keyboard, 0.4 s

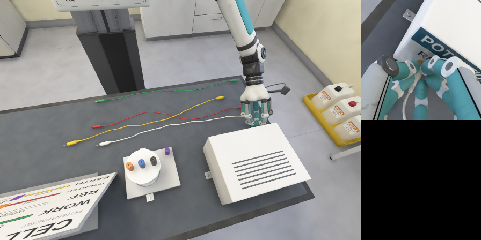R 329 532 310, 18 63 -76, -97 24 -3, 15, tips 0 -15 146, 14 -5 146, 9 12 147, -9 14 147, -15 -5 147. Base. Camera 1444, 6 86 51, 100 -6 0

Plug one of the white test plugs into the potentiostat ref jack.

> a1 r2 w3 k7 l2 x1 ring 0 -2 -1
